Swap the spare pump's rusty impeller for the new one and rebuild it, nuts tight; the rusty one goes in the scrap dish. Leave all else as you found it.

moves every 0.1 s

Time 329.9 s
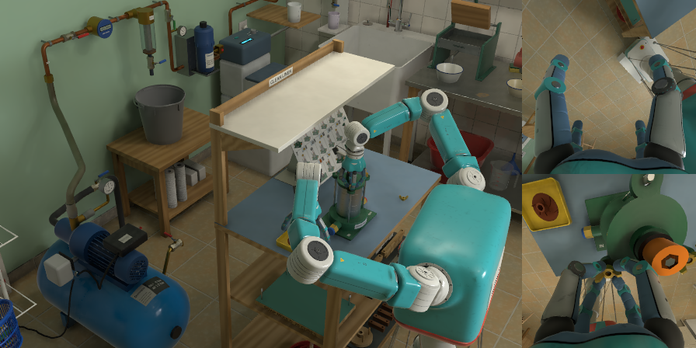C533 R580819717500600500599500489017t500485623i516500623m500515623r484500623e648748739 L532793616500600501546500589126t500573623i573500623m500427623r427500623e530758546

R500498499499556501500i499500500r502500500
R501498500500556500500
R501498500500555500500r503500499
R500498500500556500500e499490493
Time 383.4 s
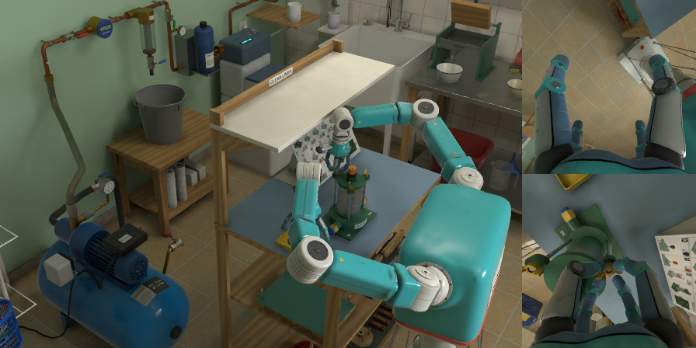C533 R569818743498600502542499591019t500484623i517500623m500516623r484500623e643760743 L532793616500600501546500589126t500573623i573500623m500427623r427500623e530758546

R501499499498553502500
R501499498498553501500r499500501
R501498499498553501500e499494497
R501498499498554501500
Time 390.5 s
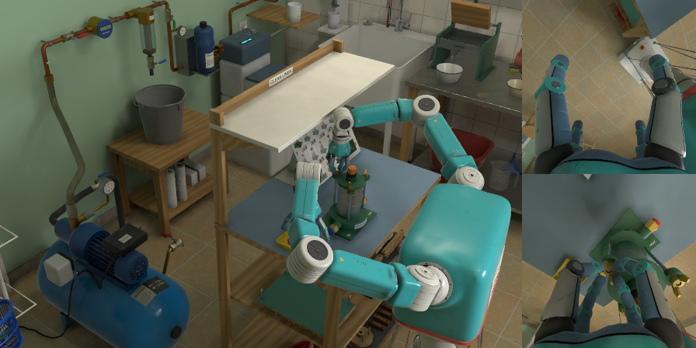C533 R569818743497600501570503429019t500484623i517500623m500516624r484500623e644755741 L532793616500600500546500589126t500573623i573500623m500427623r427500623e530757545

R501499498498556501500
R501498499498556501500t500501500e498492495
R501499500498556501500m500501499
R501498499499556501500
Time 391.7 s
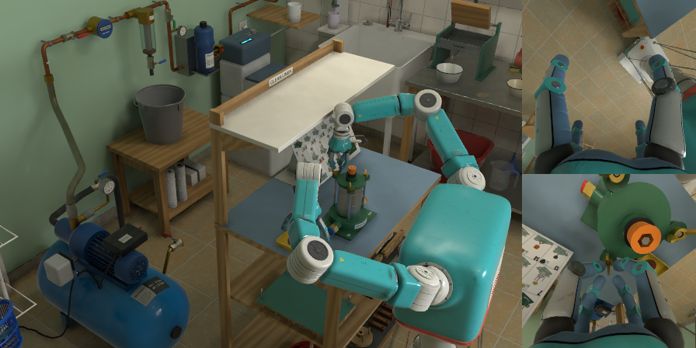C533 R569813742497600502435499424018t500485623i517500623m500517623r484500623e643748737 L532793616500600501546500589126t500573623i573500623m500427623r427500623e530757545

R501498500502446499500t500499500
R501499500502445499500
R501499500502445499500
R501498499502446499500e500504502
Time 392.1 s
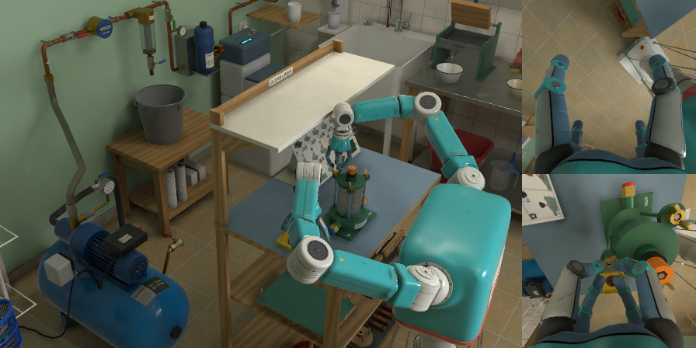C533 R569813742497600502511502401019t500484623i517500623m500516623r484500623e644752740 L532793616500600501546500589126t500573623i573500623m500427623r427500623e530757545

R501498500502445499500
R501498499502445499500
R501499500502446499500
R501499500502445499500
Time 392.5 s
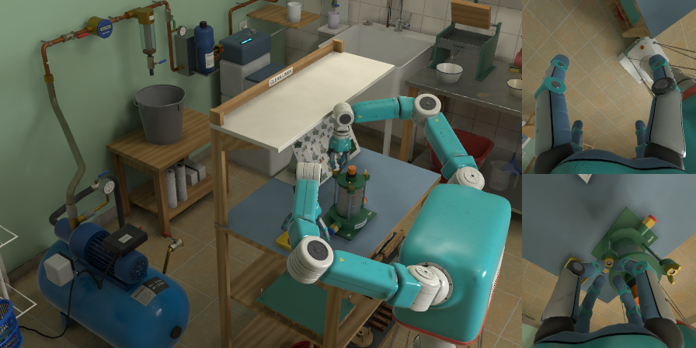C533 R569813742497600502580503440019t500484623i517500623m500516623r484500623e644754741 L532793616500600501546500589126t500573623i573500623m500427623r427500623e530757545

R501499500502445499500e500504502
R501499500502445499500
R501498499502446499500
R501498499502445499500
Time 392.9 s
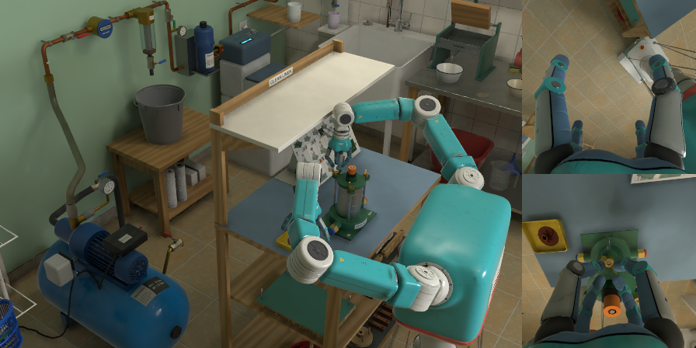C533 R569813742497600502598502518019t500484623i517500623m500516623r484500623e644756742 L532793616500600501546500589126t500573623i573500623m500427623r427500623e530757545

R501499500502445499500
R501499500502446499500e500502501
R501498499502445499500
R500498499502445499500
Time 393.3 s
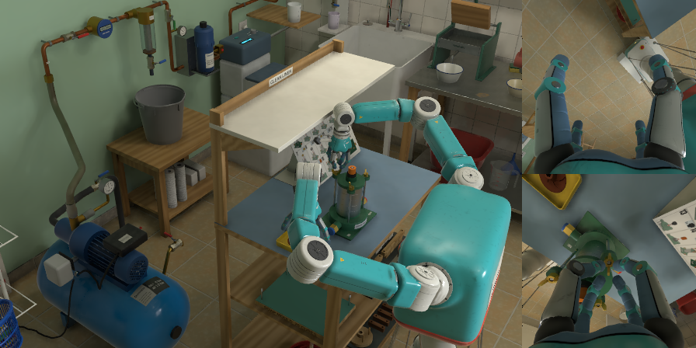C533 R569813742497600502553500585019t500484623i517500623m500516623r484500623e644758743 L532793616500600501546500589126t500573623i573500623m500427623r427500623e530757545

R501499500502445499500
R501499500502446498500
R501498499502446499500
R501498499502445499500e500502501
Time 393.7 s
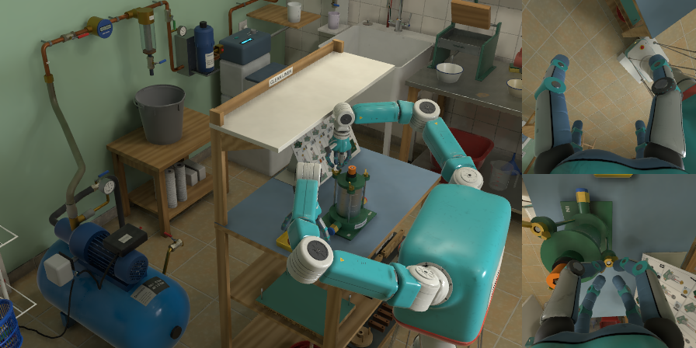C533 R569813742497600502475497597019t500484623i517500623m500516623r484500623e644761744 L532793616500600501546500589126t500573623i573500623m500427623r427500623e530757545

R501498500502445499500
R501501500501449498500
R501514499501469499500
R500524499501488500500
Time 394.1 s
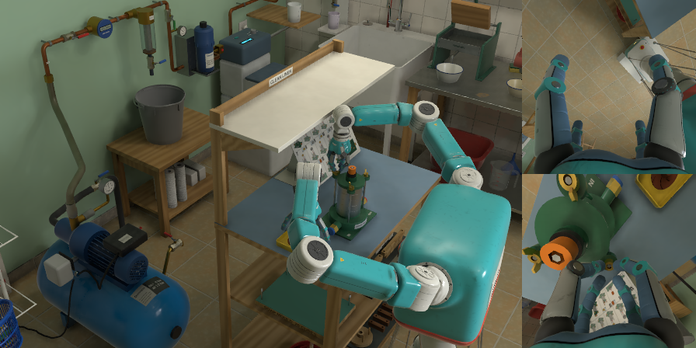C533 R569817742497600502425496566019t500484623i517500623m500516623r484500623e644763745 L532793616500600501546500589126t500573623i573500623m500427623r427500623e530757545

R501518500
hold
hold
Rt500498500
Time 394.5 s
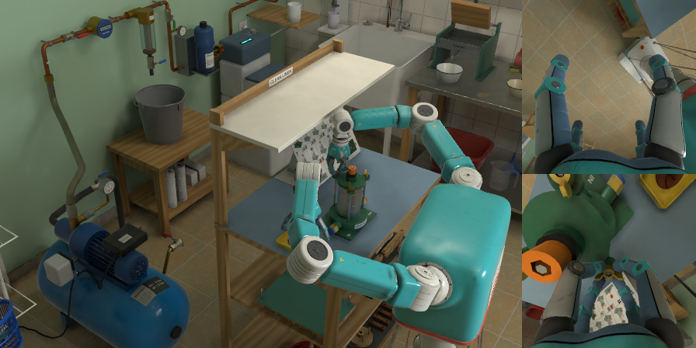C533 R569820742497600502425496566018t500485623i517500623m500516623r484500623e644765745 L532793616500600501546500589126t500573623i573500623m500427623r427500623e530757545

R502499499500504500500t500503500i496500500m500496500r504500500
R502499499499521501500t500504500i495500500r505500500
R502498499499538502500i495500500m500495500r505500500e502495499
R501498499498547501500t500499500m500500499
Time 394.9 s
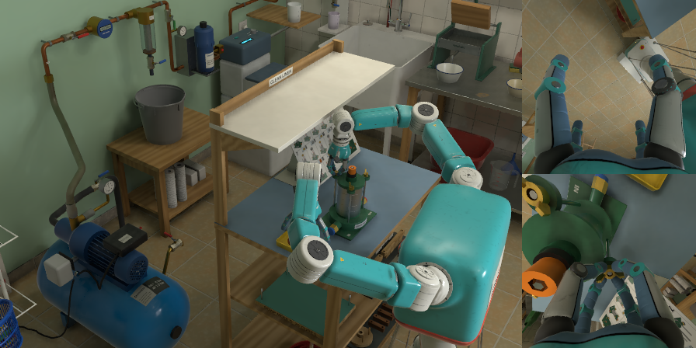C533 R569821742497600502455497589014t500487623i515500624m500514624r486500624e644764745 L532793616500600501546500589126t500573623i573500623m500427623r427500623e530757545

R501498499498549501500t500503498i493500496m500493497r507500496
R501498499499549501500t500508495i487500492m500488493r513500492
R501498499499547501500t500511494i483500490m500483491r517500490e500495498
R501497499499537501500t500509496i485500492m500487493r513500493
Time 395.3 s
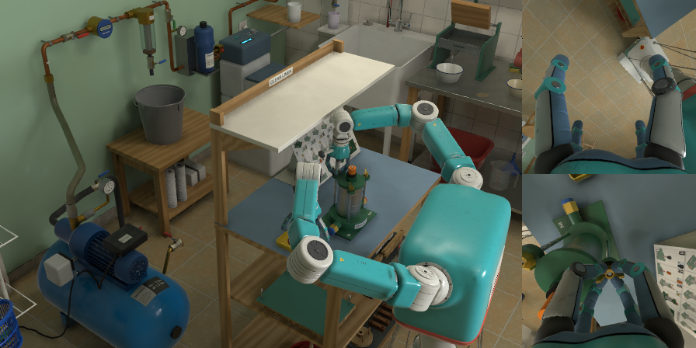C533 R569821742498600502523498597011t500488622i513500623m500512622r488500623e644762744 L532793616500600500546500589126t500573623i573500623m500427623r427500623e530757545

R501497499499527501500
R501497499499522501500
R501497499500520501500
R501497499500520501500
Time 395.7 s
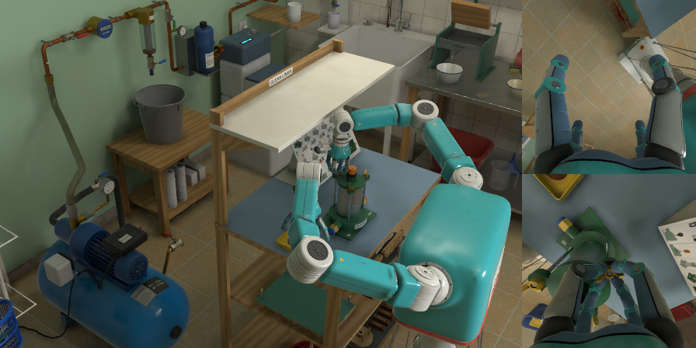C533 R569821742497600502553499585011t500488623i513500623m500512622r488500623e644762744 L532793616500600501546500589126t500573623i573500623m500427623r427500623e530757546

R501497499499521501500
R501497500499521501500
R501497500500520500500
R501497499500520500500e500495498
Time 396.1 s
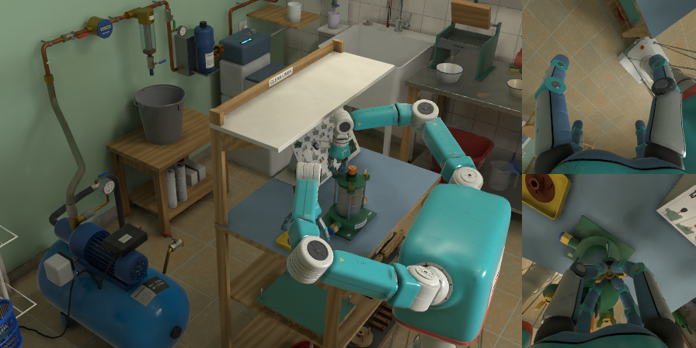C533 R569821742498600502577500564011t500488623i513500623m500512622r488500623e644761744 L532793616500600501546500589126t500573623i573500623m500427623r427500623e530757546

R502497499499521501500
R502497499499520501500t500510495
R502497500500520500500t500510494i484500491m501486492r514500492
R502497499500521500500t500511494
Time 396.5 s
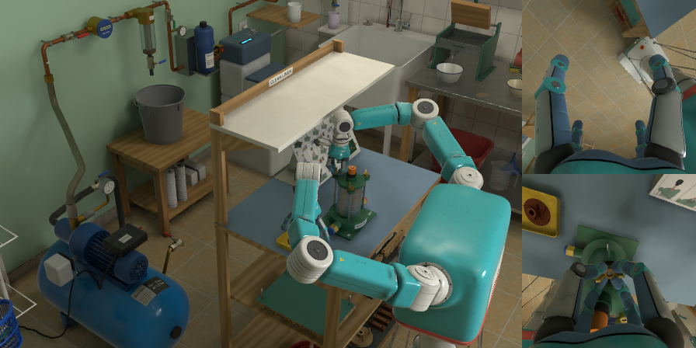C533 R569821742498600502593501538011t500488623i513500623m500512622r488500623e644760743 L532793616500600500546500589126t500573623i573500623m500427623r427500623e530757545

R502497499499521501500m501486492
R502497500499520501500m501486492
R502497500499520500500
R502497499500521500500
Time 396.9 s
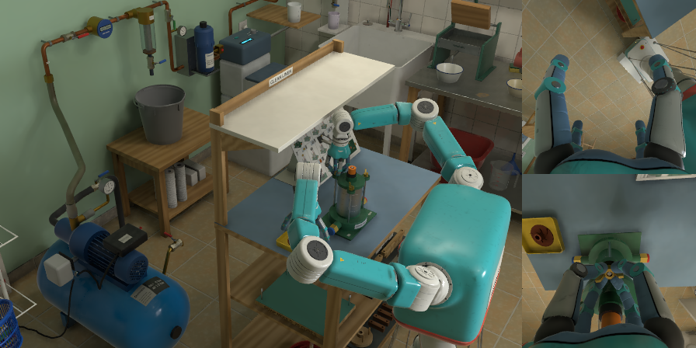C533 R569821742498600502600502508011t500488623i513500623m500512622r488500623e644760743 L532793616500600501546500589126t500573623i573500623m500427623r427500623e530757545

R502497499500520501500e500495498
R502497499499520501500
R502497499499521500500
R502497499499521500500
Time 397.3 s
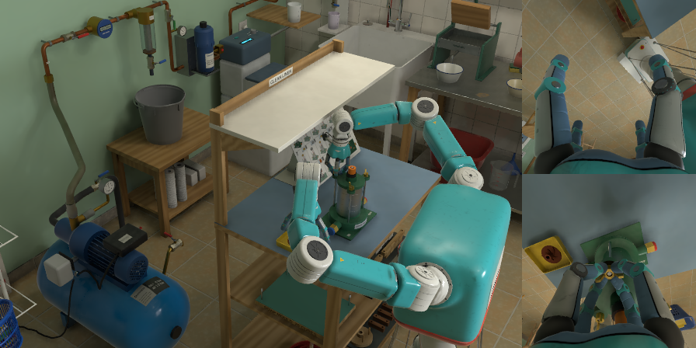C533 R569821742497600502598503481011t500488623i513500623m500512622r488500623e643758743 L532793616500600500546500589126t500573623i573500623m500427623r427500623e530758545

R502497499500520500500
R502497499500520501500
R502497499499521501500
R502497499499521501500
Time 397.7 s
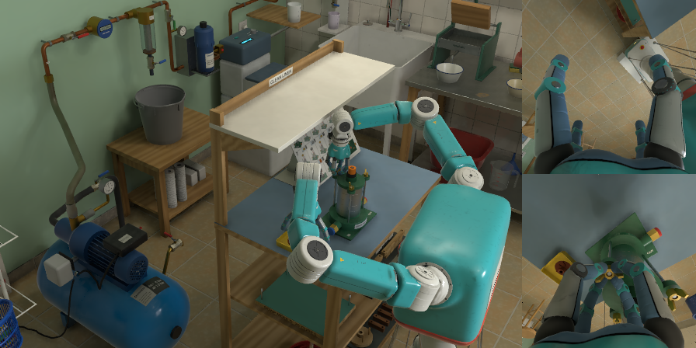C533 R569821742497600502586503448011t500488623i513500623m500512622r488500623e643758742 L532793616500600500546500589126t500573623i573500623m500427623r427500623e530757545

R502497499499520500500
R502497499499520500500
R502497499499521500500
R502497499500521501500i485499492m501486493r514499493e500495498
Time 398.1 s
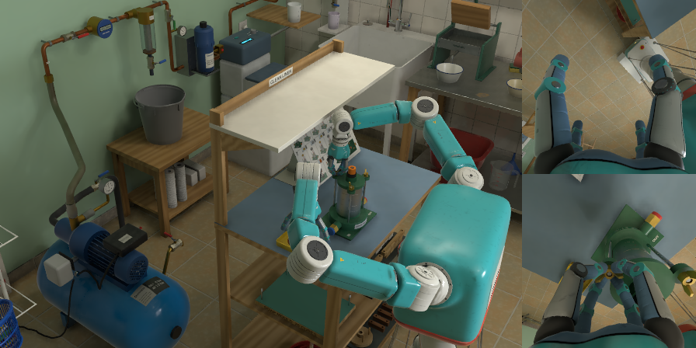C533 R569821742497600502566503425011t500488623i513500623m500512622r488500623e643757742 L532793616500600500546500589126t500573623i573500623m500427623r427500623e530757546

R502497499500521501500t500511493i485499491m501486492r514499492
R502497499499520500500i485499492m501486493r514499492
R502497499499520500500i485499492m501486492r514499492
R502497499499521501500i485499492m501486492r515499492
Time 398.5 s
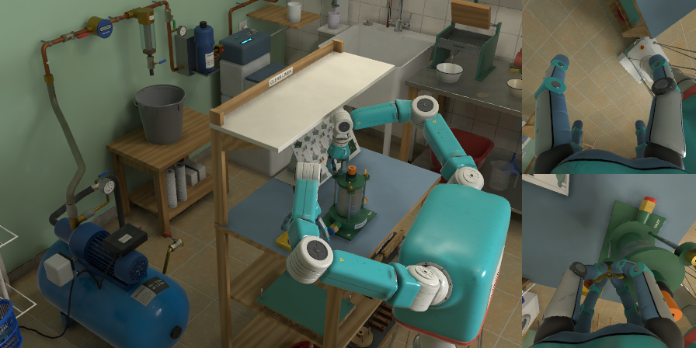C533 R569821743498600502540503409011t500488622i513500623m500512622r488500623e643756741 L532793616500600500546500589126t500573623i573500623m500427623r427500623e530757545

R502497498499521501500i485499492m501486492r515499492
R502497498499521500500i485499492m501486492r514499492
R502497498500521500500i485498492m501486493r515498492
R502497498500521500500i485498493m501486493r515498492
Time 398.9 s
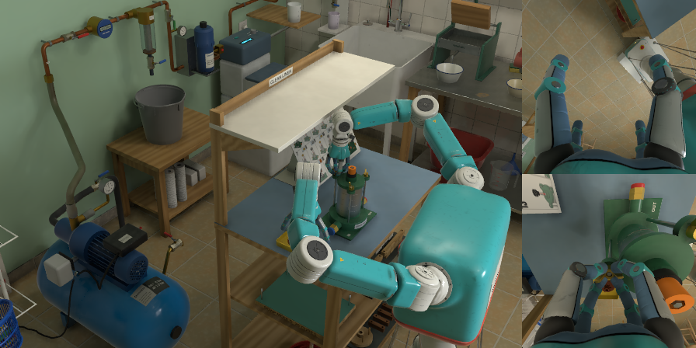C533 R569821743497600502510503401011t500488622i513500623m500512622r488500623e643755741 L532793616500600500546500589126t500573623i573500623m500427623r427500623e530757545

R502497498499520501500i486498493m501486493r515498492e499494497
R502497498499520501500i486498492m501486492r515498492
R502497498499521500500i486498492m501486492r515498492
R502497498499521500500i486498492m501486492r515498492
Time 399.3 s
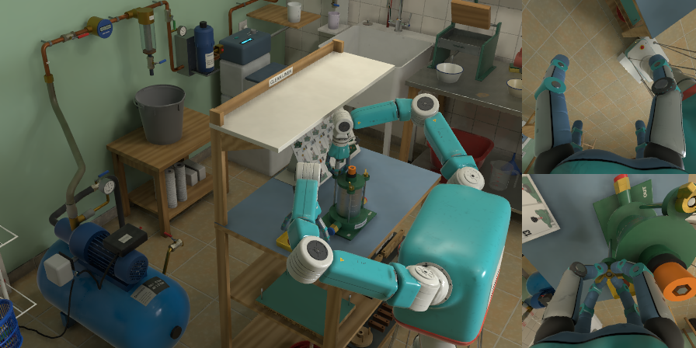C533 R569821743498600502480501402011t500488622i513500623m500512622r487500623e643753740 L532793616500600500546500589126t500573623i573500623m500427623r427500623e530758545

R502497498499521501500i486498492m501486492r515498492
R502497498499521501500i486498492m501486492r515498492
R502497498499521500500i486498493m501486492r515498492
R501497498500521500500i486498493m501486492r515498492
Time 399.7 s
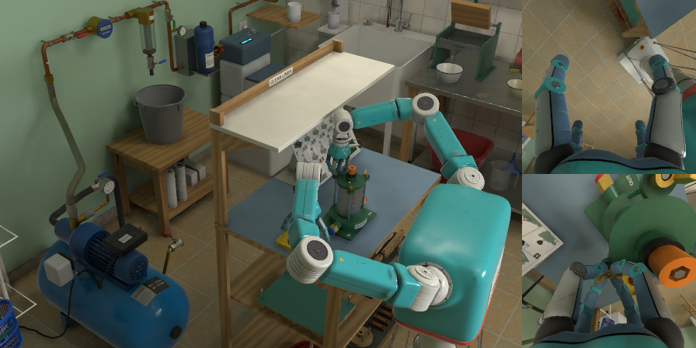C533 R569821743497600502451500413011t500488622i513500623m500512622r487500623e643753740 L532793616500600500546500589126t500573623i573500623m500427623r427500623e530757546

R501497498500521500500i486498493m501486492r515498492
R502497498499521501500i486498492m501486492r515498492
R502497498499520501500i486498492m501486492r515498491
R502497498499516500500t500511494i486498492m501486492r515498491
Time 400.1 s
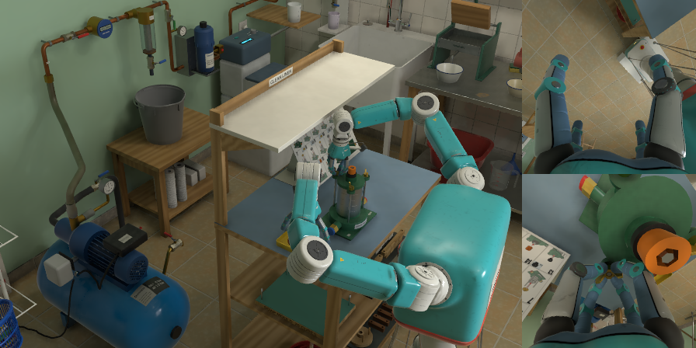C533 R569821743497600502429499430011t500488622i512500623m500512622r487500623e643752739 L532793616500600500546500589126t500573623i573500623m500427623r427500623e530757546

R501497498500511500500i486498493r515498492
R501497498500508500500i486498493r515498492
R501497498500508500500i486498493r515498492
R501497498499508500500i486498493r515498492
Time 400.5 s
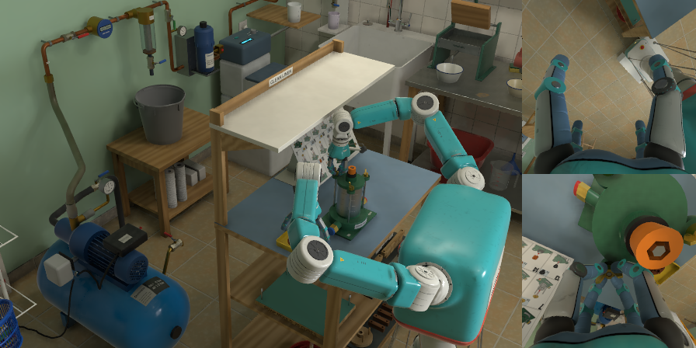C533 R569821743498600502421499439011t500488622i513500623m500512622r487500623e642751739 L532793616500600500546500589126t500573623i573500623m500427623r427500623e530757546

R502497498499508501500i486498493r515498492
R502497498500508501500i486498493r515498492
R501497498500508500500i486498493r515498492
R501497498500508500500i486498492r516498491
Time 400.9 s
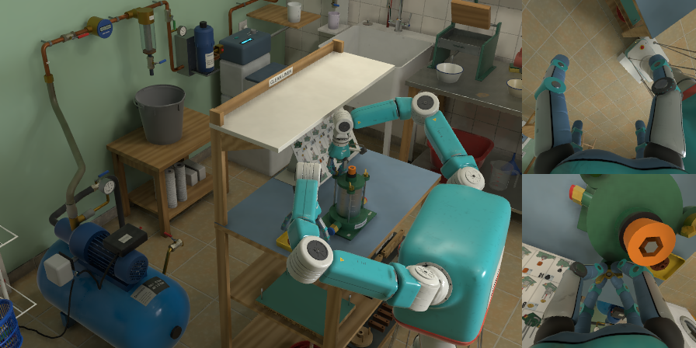C533 R569821743497600502415499447011t500488622i513500623m500512622r487500623e642751739 L532793616500600500546500589126t500573623i573500623m500427623r427500623e530758546

R501497498500508500500i486498492r516498491
R501497498500508500500i486498492r516498491
R501497498499508500500i486498493r516498492
Ri486498493r516498492
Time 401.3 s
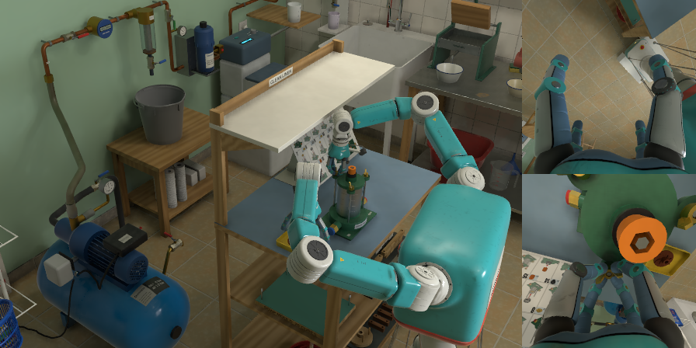C533 R569821743497600502411498455011t500488622i513500623m500512622r487500623e642751739 L532793616500600500546500589126t500573623i573500623m500427623r427500623e530758546

R501497498500503500500i486498493r516498491
Ri486497493r516497491
Ri486497493r516497491
Rt500509495i489498494m500489494r512498493
R502497498500498500500t500503498i496499498m500496498r504499498
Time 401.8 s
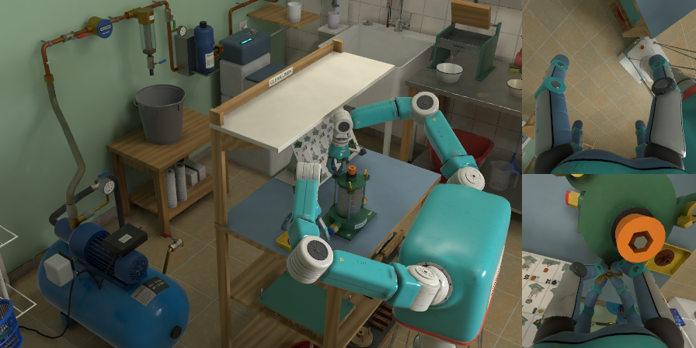C533 R569821743498600502410499456011t500488622i513500623m500512622r487500623e642751739 L532793616500600500546500589126t500573623i573500623m500427623r427500623e530758546

R501496498500496500500t500499500i501500500m500501500r499500500
R501493498500497500500t500498500i502500500m500502500r498500500
R501488499500498501500t500498500i502500500
R501481499500492500500
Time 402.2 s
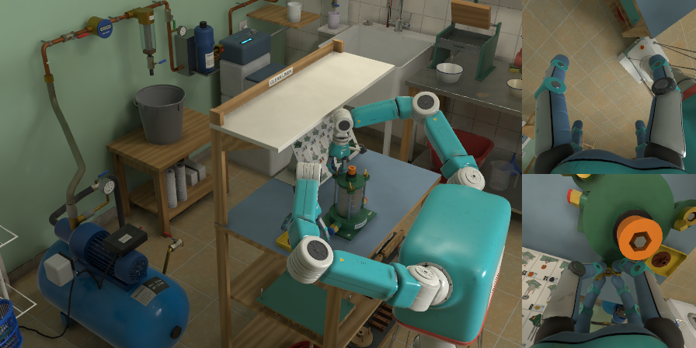C533 R569819742497600502413498451015t500486622i516500624m500514623r484500624e643750739 L532793616500600501546500589126t500573623i573500623m500427623r427500623e530757546

R501479500501483500500t500500499
R501485500501468499500t500501500i501500499m500501500r499500499e501497499
R501494500502455499500t500499501i501500500
R501499499502450499500m500501500r499500500
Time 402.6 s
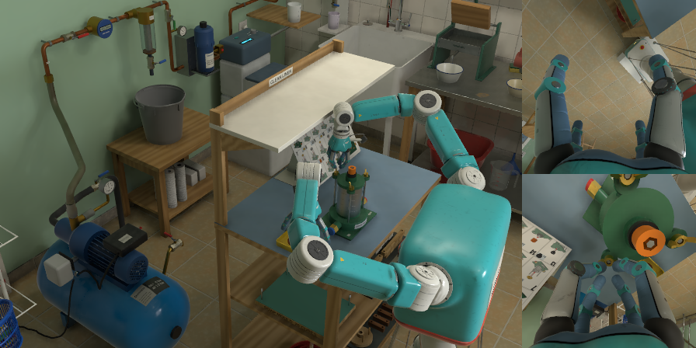C533 R569813742497600502435500424015t500486622i516500623m500515623r484500623e643749738 L532793616500600501546500589126t500573623i573500623m500427623r427500623e530757545

R501499500502449499500m500501500
R501499500502449499500t500499500
R501499499502449499500
R501499499502449499500t500499500m500501501
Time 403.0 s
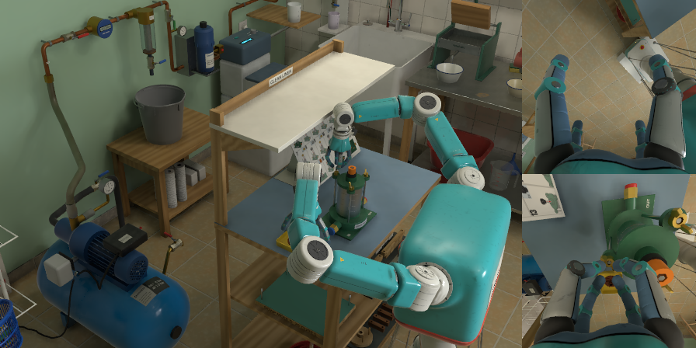C533 R569813742497600502515502401018t500484623i516500623m500516623r483500623e644753740 L532793616500600501546500589126t500573623i573500623m500427623r427500623e530757545

R501498500502448499500e500503501
R501498500502449499500
R501498499502448499500
R501499499502449499500
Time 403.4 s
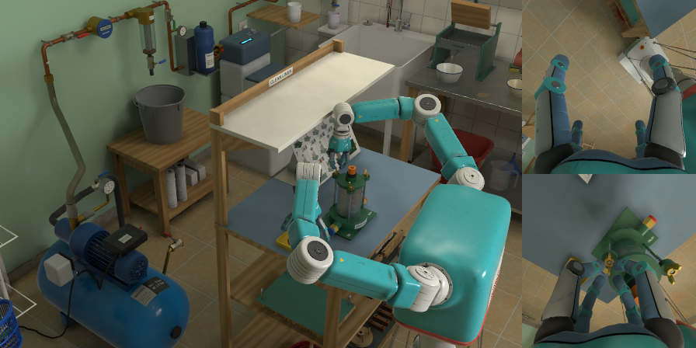C533 R569813742497600502580504440020t500484623i516500623m500517624r483500623e644755741 L532793616500600501546500589126t500573623i573500623m500427623r427500623e530758546

R501499500502449499500
R501498500502449499500
R501498500502449499500e500502501
R501499499502449499500
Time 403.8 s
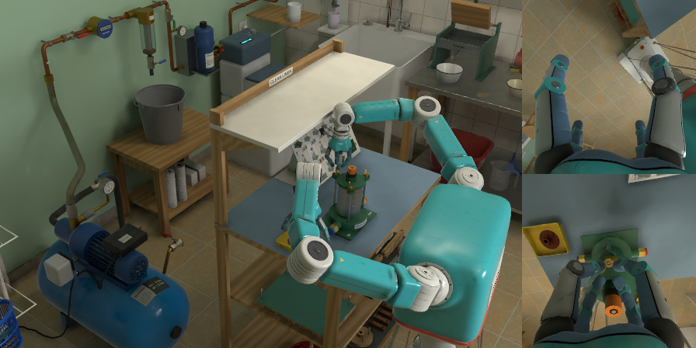C533 R569813743497600502600503503020t500484623i516500623m500517624r483500623e644757742 L532793616500600501546500589126t500573623i573500623m500427623r427500623e530758546

R501501499501452499500
R501513500501470499500
R501523500
R501518499
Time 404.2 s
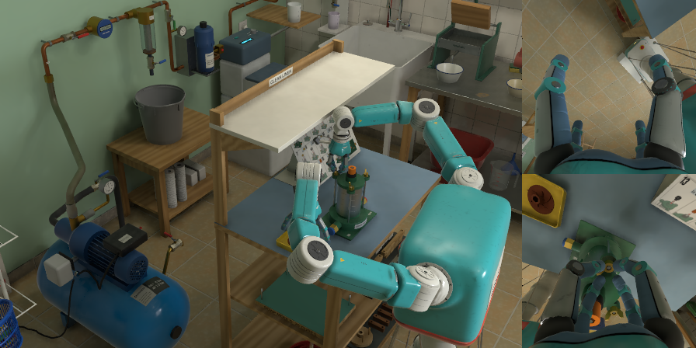C533 R569819742497600502583501556020t500484623i517500623m500517624r483500623e644760744 L532793616500600501546500589126t500573623i573500623m500427623r427500623e530758546

R501506499500500500500
hold
hold
R501498500499509500500t500504500m500495500r505500500
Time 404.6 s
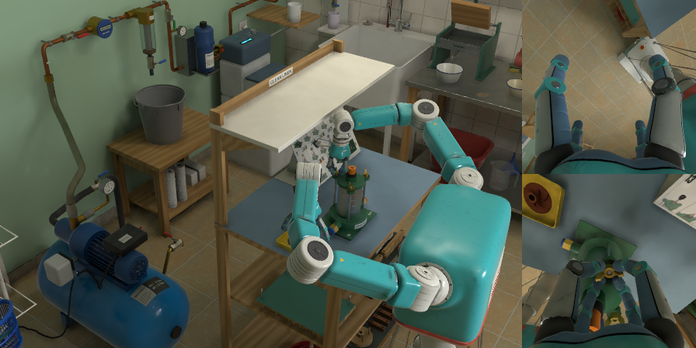C533 R569821742497600502583501556020t500484623i517500623m500517624r483500623e644761744 L532793616500600501546500589126t500573623i573500623m500427623r427500623e530758546

R501498500499518500500t500505500m500494500r506500500
R501498499500521501500m500494500
R501499499500521501500t500499500m500493499r507500499
R501499500499521501500t500499500m500498499r508500499e500497499
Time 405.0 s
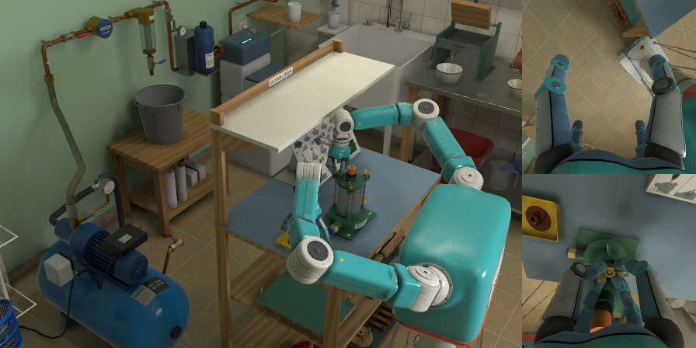C533 R569820742497600503594502534013t500487624i519500624m500513625r485500625e644760744 L532793616500600501546500589126t500573623i573500623m500427623r427500623e530758546

R501499501499521500500r509500498
R501500501499517500500r510500498
R501500501500511500500r511500498
R501500501500509501500t500504498i492500497m500493497r510500495
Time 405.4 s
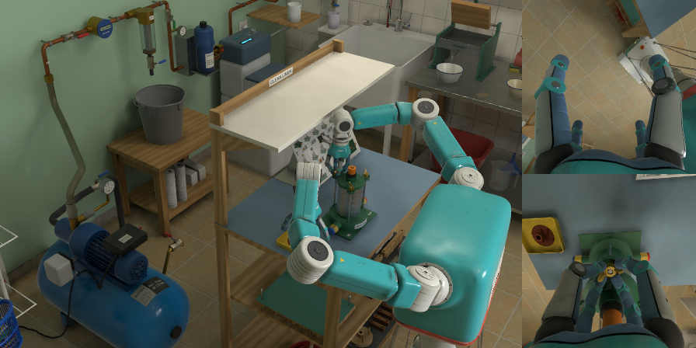C533 R569820742498600502599502510015t500485624i520500625m500513624r486500627e643759743 L532793616500600501546500589126t500573623i573500623m500427623r427500623e530758546

R501499500500499500500t500508496i485500493m500486493r517500490
Rt500511494i479500489m500481489r522500486
Rt500510494i478500489m500481489r523500486
Rt500510495r522500487
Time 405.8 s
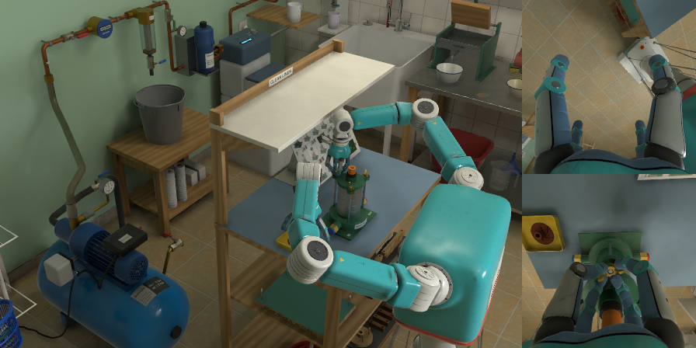C533 R569820742498600501599502513010t500489622i520500624m500512624r488500625e643760743 L532793616500600501546500589126t500573623i573500623m500427623r427500623e530758546

hold
R501498501500502500500t500506497i484500493m500486492r517500491
R501499501500495500500t500502499i495500498m500495498r506500498
R501499501501488500500t500499500i501500500m500501500r499500500
R501499500501484500500t500498500i503500500m500502500r498500500
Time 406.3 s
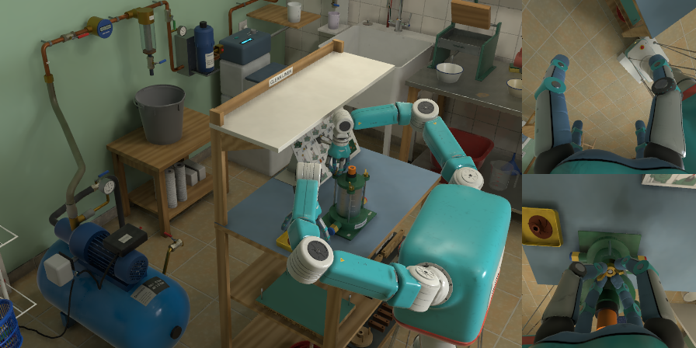C533 R569820742498600502597502522012t500487622i520500624m500513624r487500626e643760743 L532793616500600501546500589126t500573623i573500623m500427623r427500623e530758546

R500497500501484500500t500497500i504500500m500503500r497500500
R501490500500494500500t500498499i504500500r497500499
R501482499500505500500i501500500m500502500
R501472498500512500500t500499500i496500500m500504500r495500499
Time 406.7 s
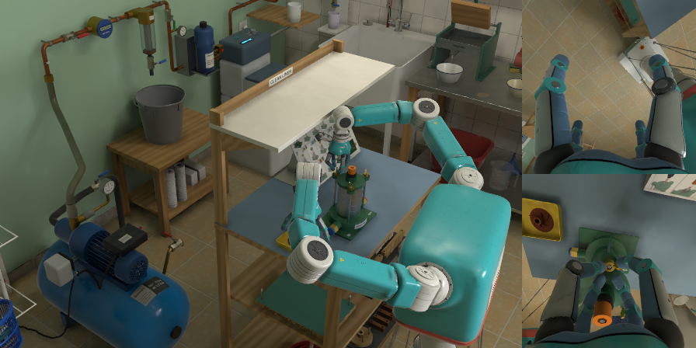C533 R569815742498600502596502529017t500485621i523500624m500516624r484500625e644759743 L532793616500600501546500589126t500573623i573500623m500427623r427500623e530758546

R502466496499511500500t500499501m500503499r497500499
R504472491499492500500t500498501i496500499
R506482486501469500500i497500499r500500499e505493498
R508492483501454499500t500499501e506496500
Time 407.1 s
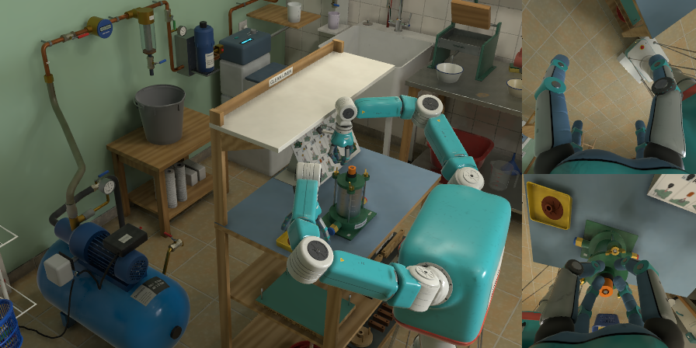C533 R571806739497600501590502543021t500483622i519500623m500518623r481500624e645755742 L532793616500600500546500589126t500573623i573500623m500427623r427500623e530758546

R509496481501446499500
R509499481501443499500
R509499481501443499500
R508499481500443499500
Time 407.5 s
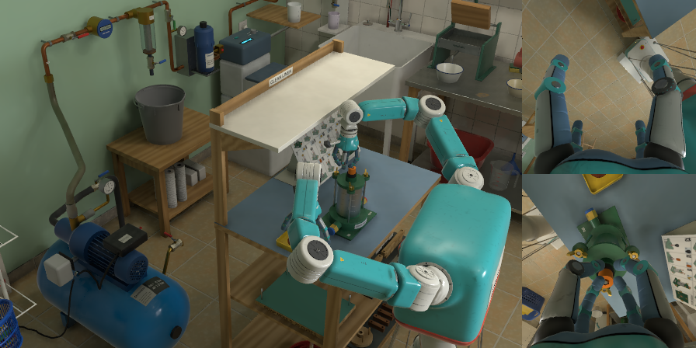C533 R575805730498600501518500598022t500483623i518500623m500518623r482500623e647756743 L532793616500600501546500589126t500573623i573500623m500427623r427500623e530757545

R509499481500443499500e502501501
R509499481501443499500e502500500
R509499480501443499500e501502501
R508501481500445499500e500504502
